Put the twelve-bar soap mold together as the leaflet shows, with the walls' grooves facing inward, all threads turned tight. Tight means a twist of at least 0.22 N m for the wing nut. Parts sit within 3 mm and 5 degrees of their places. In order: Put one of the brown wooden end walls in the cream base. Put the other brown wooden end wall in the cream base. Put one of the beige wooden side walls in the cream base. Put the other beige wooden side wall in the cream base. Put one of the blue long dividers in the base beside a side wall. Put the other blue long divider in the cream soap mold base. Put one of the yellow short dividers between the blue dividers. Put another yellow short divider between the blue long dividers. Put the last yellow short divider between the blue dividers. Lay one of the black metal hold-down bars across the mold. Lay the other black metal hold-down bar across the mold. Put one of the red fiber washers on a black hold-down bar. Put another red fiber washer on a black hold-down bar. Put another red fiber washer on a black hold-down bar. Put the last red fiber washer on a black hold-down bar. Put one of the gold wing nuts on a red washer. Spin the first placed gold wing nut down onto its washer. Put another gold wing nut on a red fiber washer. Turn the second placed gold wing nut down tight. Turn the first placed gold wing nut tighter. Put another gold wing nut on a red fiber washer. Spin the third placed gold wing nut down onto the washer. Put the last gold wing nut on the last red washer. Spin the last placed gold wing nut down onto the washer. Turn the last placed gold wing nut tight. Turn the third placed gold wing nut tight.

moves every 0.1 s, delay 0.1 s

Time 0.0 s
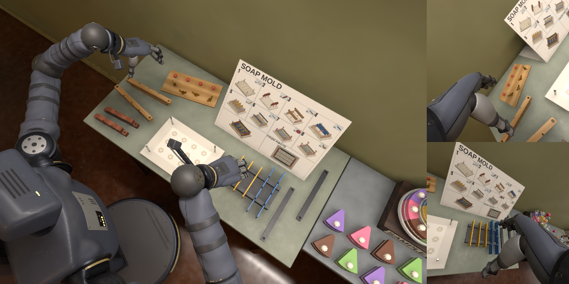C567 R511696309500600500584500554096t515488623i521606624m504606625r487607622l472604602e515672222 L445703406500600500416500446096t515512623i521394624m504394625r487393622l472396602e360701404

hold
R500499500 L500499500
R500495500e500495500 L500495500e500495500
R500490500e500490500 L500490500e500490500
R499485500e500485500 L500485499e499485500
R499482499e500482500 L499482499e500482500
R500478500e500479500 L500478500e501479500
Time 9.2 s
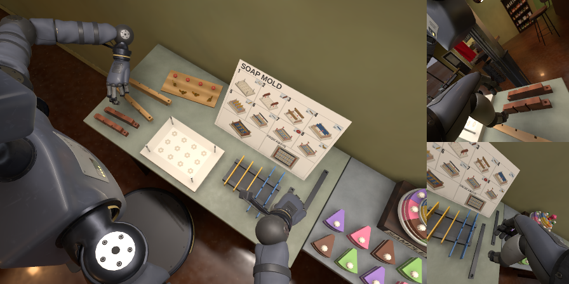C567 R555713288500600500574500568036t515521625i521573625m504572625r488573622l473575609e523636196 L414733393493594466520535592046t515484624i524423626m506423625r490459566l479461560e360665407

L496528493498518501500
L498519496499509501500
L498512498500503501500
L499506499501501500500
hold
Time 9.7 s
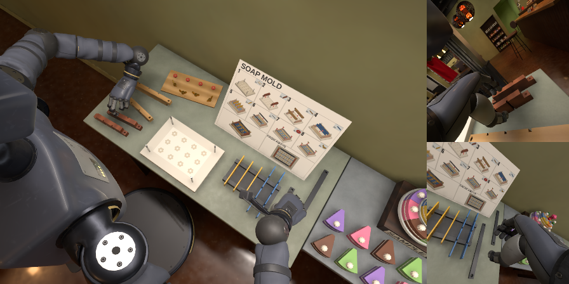C567 R555713288500600500574500568036t515521625i521573625m504572625r488573622l473575609e524636196 L411747389482592466543538582046t515484624i524423626m506423625r490459566l479461560e370674405

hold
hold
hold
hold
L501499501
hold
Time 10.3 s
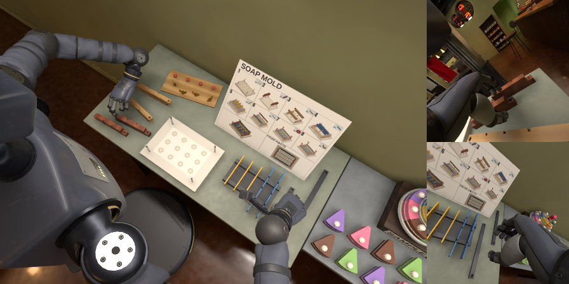C567 R555713288500600500574500568036t515521625i521573625m504572625r488573622l473575609e524636196 L411747389482593467544537582046t515484624i524423626m506423625r490459566l479461560e370674405

hold
hold
L501493498501500499500e497493503
L504486494504500498500
L513485483511499494500
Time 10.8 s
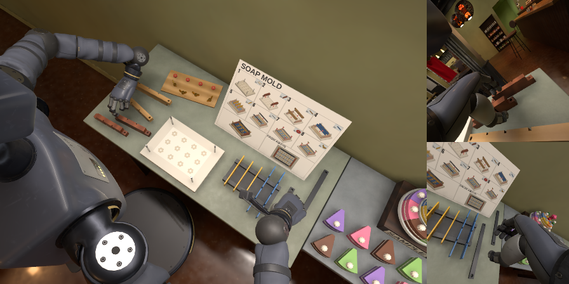C567 R555713288500600500574500568036t515521625i521573625m504572625r488573622l473575609e524636196 L412746389483593467544537582046t515484624i524423626m506423625r490459566l479461560e369673406

L523489471517499491500
L525497467519499490500
L523505470517499490500
L516510480511499493500
L508511490505500496500
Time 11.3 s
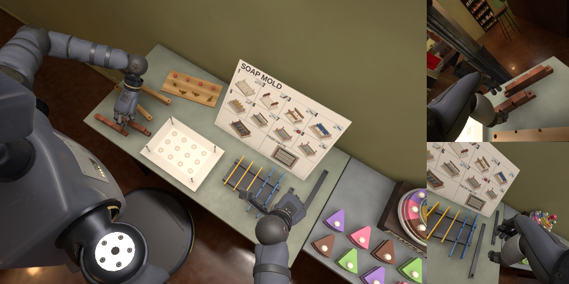C567 R555713288500600500574500568036t515521625i521573625m504572625r488573622l473575609e524636196 L423743377497600495546506589046t515484624i524423626m506423625r490459566l479461560e366671406

L502507497502500498500
L500503500
hold
hold
L500502500t500496500i500505500m500504500
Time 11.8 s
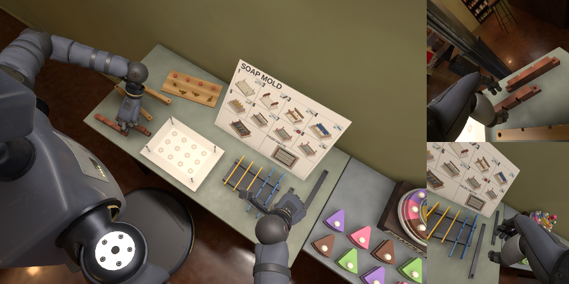C567 R555713288500600500574500568036t515521625i521573625m504572625r488573622l473575609e524636196 L425746375500600500546500589046t515484624i524423626m506423625r490459566l479461560e367673405

L500506501t500495500m500505500
L500511500t500495500i500506500m501505500
L500515500t500496500i500506500m501505500
L500516500t500496500i500506500m500505500
L500515500t500496500i500506500m500505500
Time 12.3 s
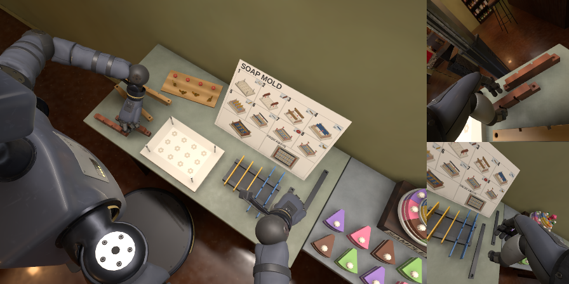C567 R555713288500600500574500568036t515521625i521573625m504572625r488573622l473575609e524636196 L425750375500600500546500589035t515479624i524429626m507429625r490459566l479461560e368675404

L499511500500500501500t500496500i500506500m500505500
L499507500t500496500i500506500m500505500
Lt500496500i500506500m500505500
Lt500495500i500506500m500505500
Lt500495500i500506500m500505500
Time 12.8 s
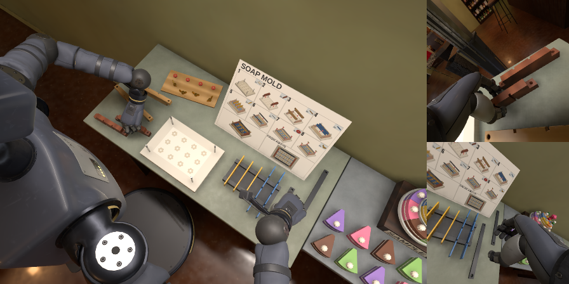C567 R555713288500600500574500568036t515521625i521573625m504572625r488573622l473575609e524636196 L425755375499600500546501589020t515473624i524439626m506437625r490459566l479461560e369677403

Lt500495500i500507500m500505500
Lt500500499i500501499m500506500
Lt500495499i499505498m500502499
Lt501486496i498507497m499504497r500500498l500499498
Lt502478494i498510497m499506496r500500497l501500497
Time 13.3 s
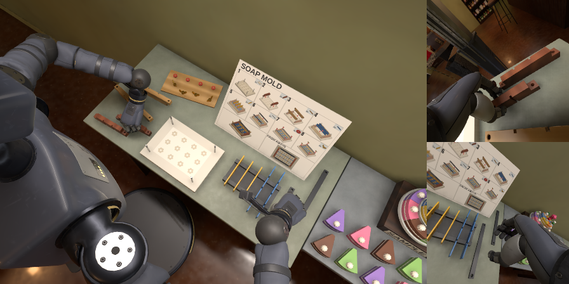C567 R555713288500600500574500568036t515521625i521573625m504572625r488573622l473575609e524636196 L425755375499600500546501589015t515472625i524443626m507442626r490459566l479461560e369677403

Lt502477493i498511496m499508496
Lr500500497l501500497
L500499500i498512496m500509496r500500497
L500494500l500500498
L502486499t503479493r500500497l500500498
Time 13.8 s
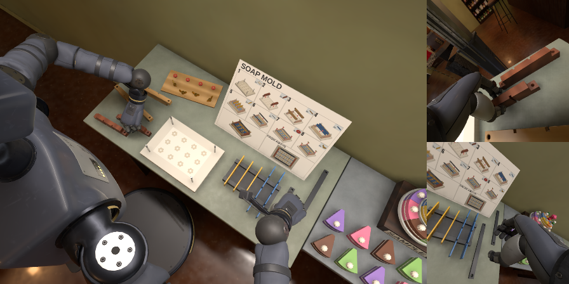C567 R555713288500600500574500568036t515521625i521573625m504572625r488573622l473575609e524636196 L425755375499600500546501589013t515470625i524443626m506442625r490460561l479461556e369677403

L506474497
L512464493r500499497l500499498
L524459487500497500500e515493507
L535461481500492500500
L542467477500486501500r500499498l500499498
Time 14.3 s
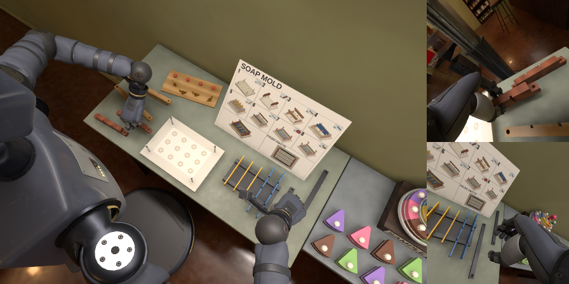C567 R555713288500600500574500568036t515521625i521573625m504572625r488573622l473575609e524636197 L431741372500600500544500590013t515470625i525443626m507442625r490459558l479460553e371674406

L544474475500480501500
L545480474500476500500
L545483474500474499500r499498499l500499500
L546486474500472499500
L546489474500471499500
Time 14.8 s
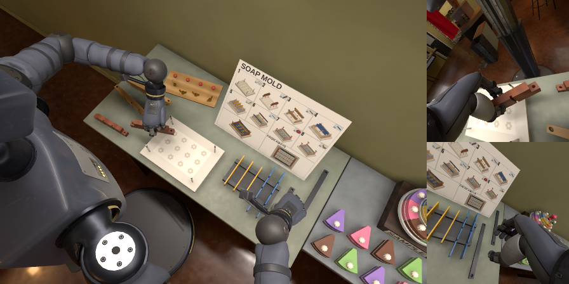C567 R555713288500600500574500568036t515521625i521573625m504572625r488573622l473575609e524636197 L454727359499600500509500600013t515470624i525443626m507442625r490458556l478459551e386678405

L546492474500470500500
L546494474500470500500
L546496475500469499500
L545498475500469499500
L542503476500469499500t504479493
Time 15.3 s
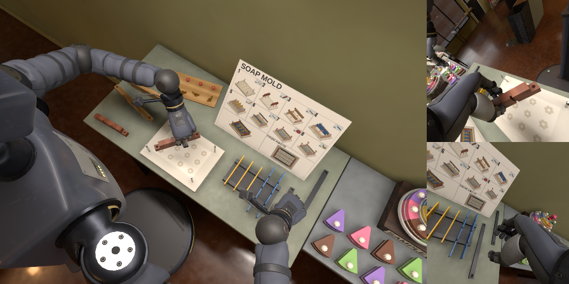C567 R555713288500600500574500568036t515521625i521573625m504572625r488573622l473575609e524636197 L479723346499600499456500590013t515470624i525443626m507442625r490457556l478458551e400684399

L538507478500470499500
L530512483500475499500
L521515488501481499500
L511516494501489499500
L503513498
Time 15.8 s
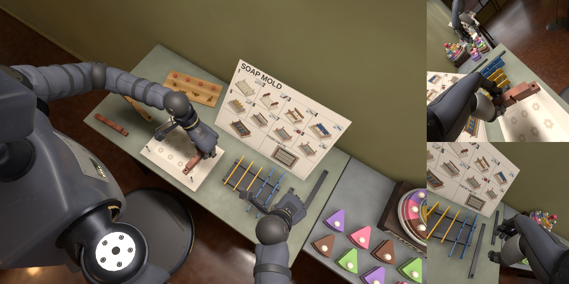C567 R555713288500600500574500568036t515521625i521573625m504572625r488573622l473575609e524636197 L497727336499600499420500559013t515470625i525443626m507442625r490457556l478458551e410692389

L499508501
L499503501
hold
hold
L500500500
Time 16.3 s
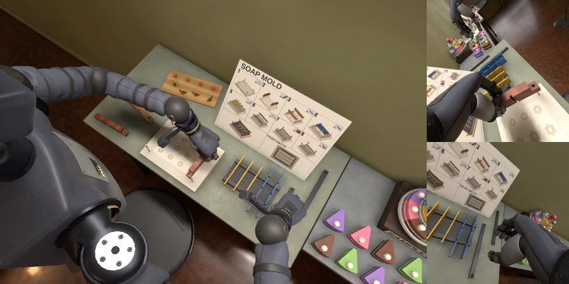C567 R555713288500600500574500568036t515521625i521573625m504572625r488573622l473575609e524636197 L498731335500600499418500557013t515470625i525443626m507442625r490457556l478458551e410694387

L500501500499499501500
L501503500499498501500
L502504500498497501500
L502505500498496502500
L501505501
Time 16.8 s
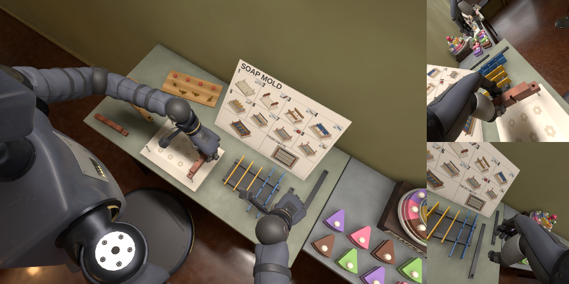C567 R555713288500600500574500568036t515521625i521573625m504572625r488573622l473575609e524636197 L499732335499600498416500555013t515470625i525443626m507442625r490457556l478458551e410694386

L500503501
L499502500
L498501499
L499501499
L501501499
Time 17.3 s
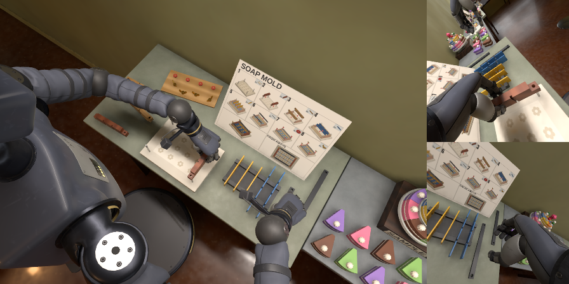C567 R555713288500600500574500568036t515521625i521573625m504572625r488573622l473575609e524636197 L499733335497600497415500553013t515470624i525443626m507442625r490457556l478458551e409695386

L501502500
L500503501t504479493i497513495m499508496
L499503501
hold
L500500500
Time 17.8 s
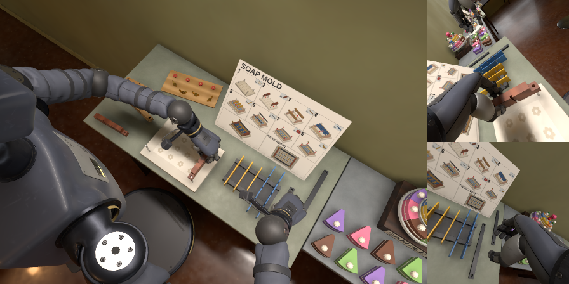C567 R555713288500600500574500568036t515521625i521573625m504572625r488573622l473575609e524636197 L499735335497600497415500553013t515470625i525443626m507442625r490457556l478458551e409695385

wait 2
L500501500
L500503500
L500507500
L500511500
L500515499499500500500
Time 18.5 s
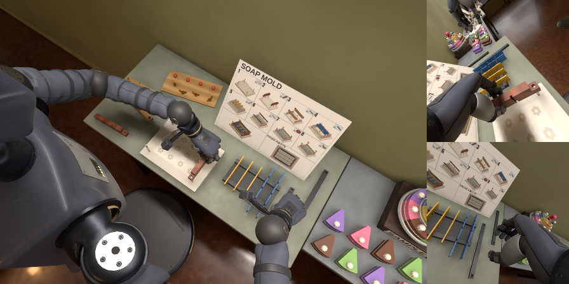C567 R555713288500600500574500568036t515521625i521573625m504572625r488573622l473575609e524636197 L499737335497600497415500553013t515470625i525443626m506442625r490457556l478458551e409696384

L500518500
L500519500
L501518500
L500516499
L500513499
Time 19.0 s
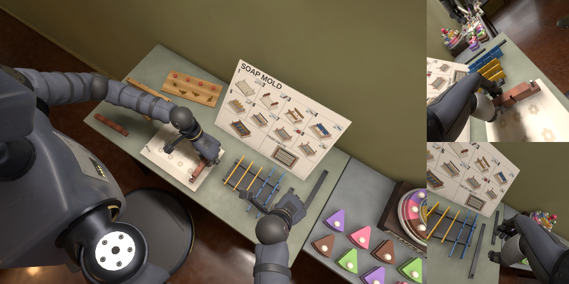C567 R555713288500600500574500568036t515521625i521573625m504572625r488573622l473575609e524636197 L499746335497600496415500553013t515470625i525443626m506442625r490457556l478458551e408698382

L500509500
L500505500499500500500
L500502500
hold
hold
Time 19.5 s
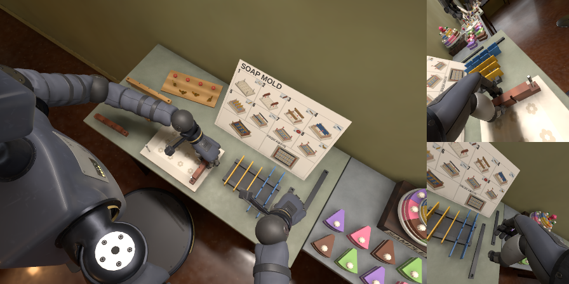C567 R555713288500600500574500568036t515521625i521573625m504572625r488573622l473575609e524636197 L499750335497600495415500553013t515470625i525443626m507442625r490457556l478458551e407699381

Lt503486496i497508497m500505498
Lt501497499i499502499m500501499
Lt500501500i500499500m500499500
Lt500502500i501498500m500497500
L500499500t500503500i501496500m500496500
L500497500t500504500i500493500m500494500r500501501l500500501
L500492500t500512499i499484499m500487500r500502504l501502503
L500485501i499483499m500486500r500501503l501503504
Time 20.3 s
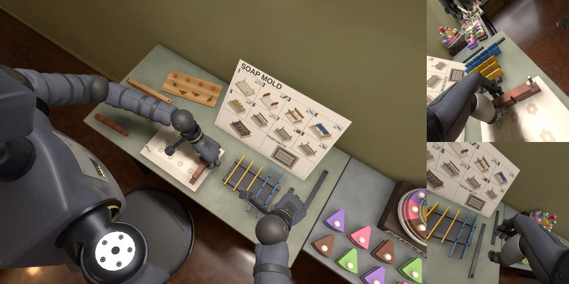C567 R555713288500600500574500568036t515521625i521573625m504572625r488573622l473575609e524636197 L499749335497600495415500553024t515475625i525437626m507436625r490457556l478458552e408699381

L497474503t500507500r500502506l500501504e501492511
L492467506i500495500m500494500r500500504l500500502e497489516
L478468511500504500500r500500504l500500502
L463475517500508500500r500499503l501500502
L452483522500514500500r500500502
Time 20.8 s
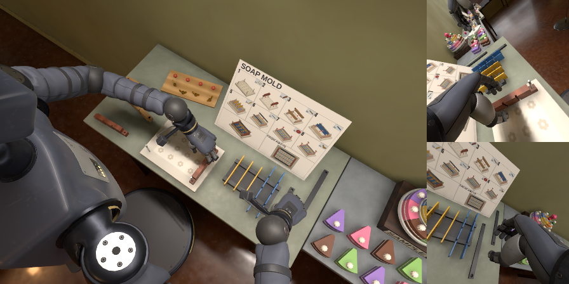C567 R555713288500600500574500568036t515521625i521573625m504572625r488573622l473575609e524636196 L493735338497600495417500556047t515484625i524423625m507423625r490459563l478460556e405694388

L446490524500520500500r500500502l501500502
L444496525500524500500
L444500524500525500500r500501501
L445502523500525500500r500501501l500501501
L444504523500526500500
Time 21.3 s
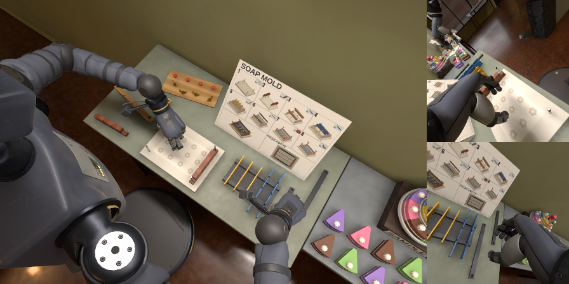C567 R555713288500600500574500568036t515521625i521573625m504572625r488573622l473575609e524636196 L464731351497600497444501583047t515484625i524423625m507423625r490459565l479460559e383683401

L444505524500526500500
L444506524500526500500
L445508523500526500500
L445510523500527500500
L445511523500527500500
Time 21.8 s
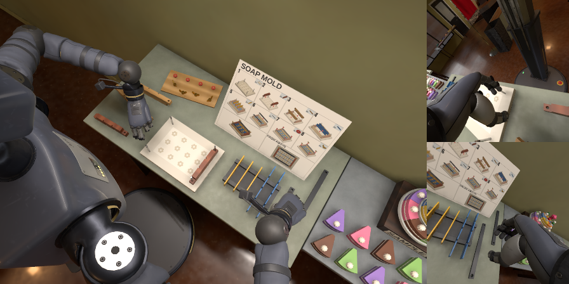C567 R555713288500600500574500568036t515521625i521573625m504572625r488573622l473575609e524636196 L435734363498600499487501599047t515484625i524423625m507422625r490460566l478461559e364671405

L446512523500527499500
L447513522500527499500
L450514521500527500500
L459515518500524500500
L469515514500520500500
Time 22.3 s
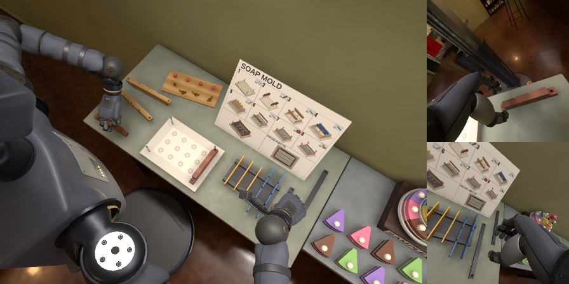C567 R555713288500600500574500568036t515521625i521573625m504572625r488573622l473575609e524636196 L407741374500600500536500593047t515484625i524423625m507422625r490460566l478461559e350661404

L480514508500512500500
L490511504500505501500
L496507502
L499502500500501500500
hold
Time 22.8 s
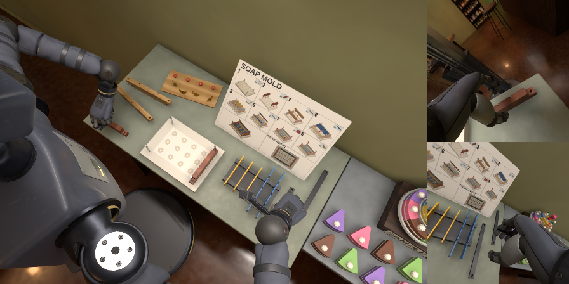C567 R555713288500600500574500568036t515521625i521573625m504572625r488573622l473575609e524636197 L399746377499600499550501587047t515484625i524423625m507423625r490460566l478461559e348660403

hold
L501503500t500495500i500504500m500504501
L501506500i500505500
L501511500t500495500i500505500m500505500
L500515500t500495500i500505500m500506500
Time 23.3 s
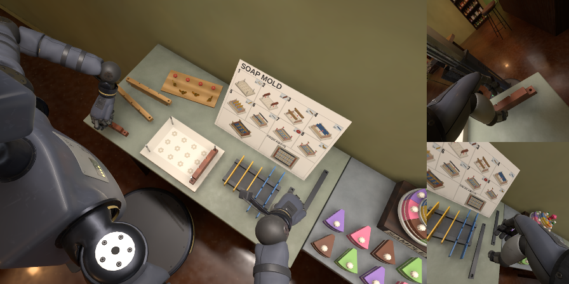C567 R555713288500600500574500568036t515521625i521573625m504572625r488573622l473575609e524636197 L400748377500600499550501586039t515480625i524427625m507426626r490460566l478461559e349661403

L500516500501500500500t500495500i500505500m500506500
L500514500t500495500i500505500m500505500
L501510500t500495500i500505500m500506500
L500507501t500495500i500505500m500506500
Lt500495500i500505500m500506500
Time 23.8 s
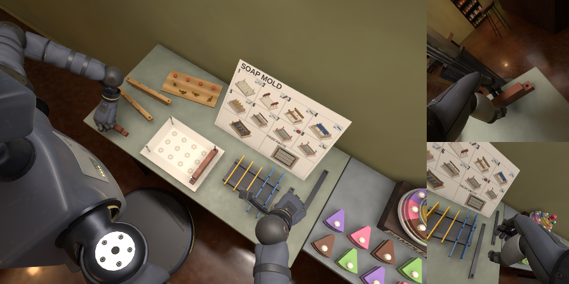C567 R555713288500600500574500568036t515521625i521573625m504572625r488573622l473575609e524636197 L400755377500600500550500586025t515473625i524434625m507434626r490460566l478461559e351665403

Lt500495500i500505500m500506500
Lt500495500i500505500m500506500
Lt500497500i500505500m500501500
Lt500497499i499501500m499502499
Lt500490497i499503499m499505498r500500499
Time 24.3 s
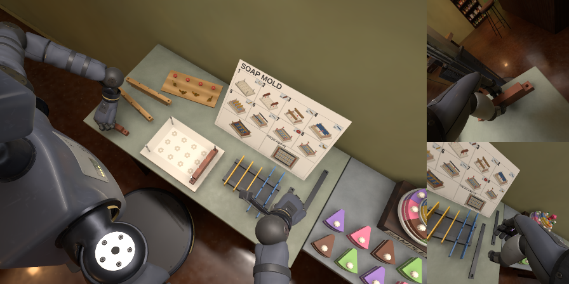C567 R555713288500600500574500568036t515521625i521573625m504572625r488573622l473575609e524636197 L400755377500600500550500586016t515470625i524440626m507439626r490460566l478461559e351665403

Lt501484495i498506498m499508497r500500497l501499498
Lt502481494i499509497m500510496
Lr500500497l501499497
Lt502481494r500500497
L500499500i498509497l501500498
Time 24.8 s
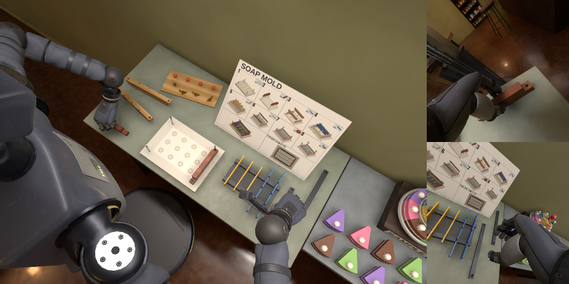C567 R555713288500600500574500568036t515521625i521573625m504572625r488573622l473575609e524636197 L400755377500600500550500586013t515468625i524440626m507440626r490460563l479460557e351665403

L501494500m499510496r500500497l500500498
L503486499500498500500
L509477497501491500500r500499497l500500498
L518471495501483500500
L529469492500475500500r500499497l500499498
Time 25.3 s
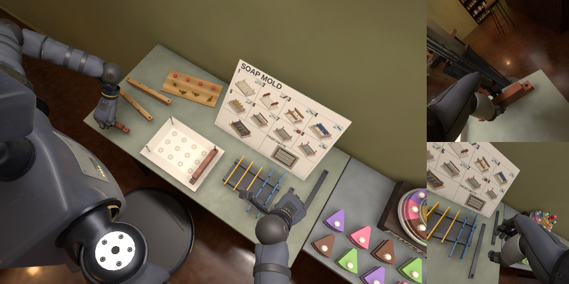C567 R555713288500600500574500568036t515521625i521573625m504572625r488573622l473575609e524636197 L404747376500600501539499592013t515468625i524440626m507440626r490459559l479460554e349661403

L537470490499470500500
L541474489500467500500
L543477488500467500500r500499499l500499499e505498504
L543480487500467499500
L544481487500467499500
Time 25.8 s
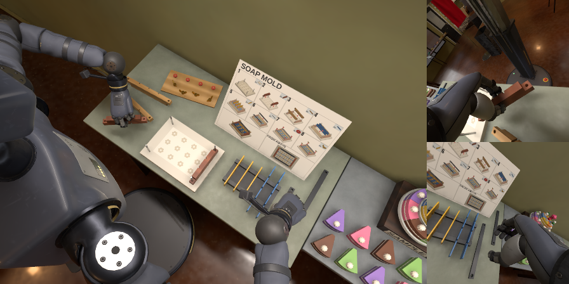C567 R555713288500600500574500568036t515521625i521573625m504572625r488573622l473575609e524636197 L423734371499600501488499599013t515468625i524440626m507440626r490458557l478459552e351660405

L544484487500466499500
L544486488500466499500
L541490488500468499500
L537495489500470499500
L529500492500474499500
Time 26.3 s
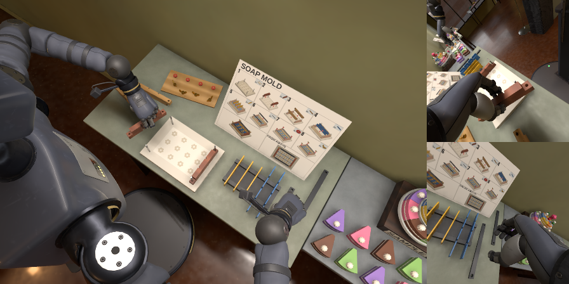C567 R555713288500600500574500568036t515521625i521573625m504572625r488573622l473575609e524636196 L448727365499600500430499571013t515468625i524440626m507440626r490458556l478458551e358667405

L520505494500480500500
L510509497500489500500
L503511499
L500507500
hold
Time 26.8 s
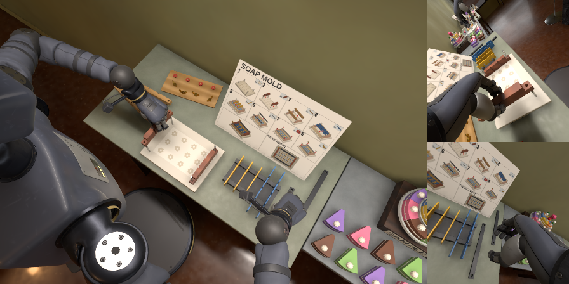C567 R555713288500600500574500568036t515521625i521573625m504572625r488573622l473575609e524636196 L453731363499600500418499557013t515468625i524440626m507440626r490458556l478458552e361672404

L500500500
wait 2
L500501500
L500503500500500499500
L500504499499501499500
L499505499499501499500
L500504499
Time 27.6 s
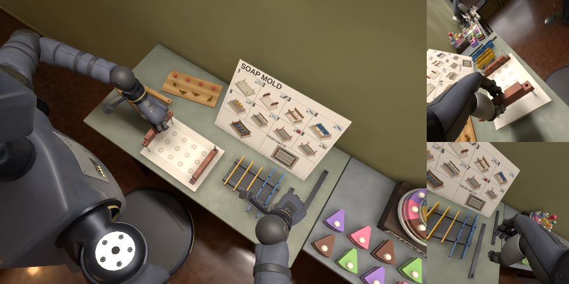C567 R555713288500600500574500568036t515521625i521573625m504572625r488573622l473575609e524636196 L454732363500600500418500557013t515468625i524440626m507440626r490458556l478458551e361673403

L500504499
hold
L501501501t501482494m499510495r499499499l500500499
L500501501
L499501501
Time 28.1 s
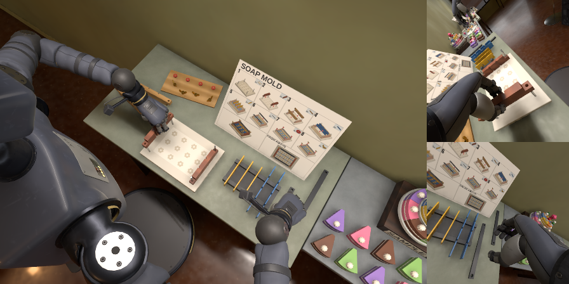C567 R555713288500600500574500568036t515521625i521573625m504572625r488573622l473575609e524636196 L454734363501600499418501558013t515468625i524440626m507440626r490458556l478458551e361673403

L498502500
L500504499
hold
hold
L500500500
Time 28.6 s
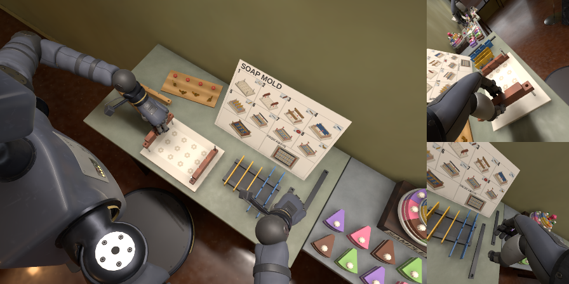C567 R555713288500600500574500568036t515521625i521573625m504572625r488573622l473575609e524636196 L454735363501600499418501558013t515468625i524440626m507441626r489457556l478458551e361674402

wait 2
L500501500
L500503500
L499507500
L499512500
L499516500
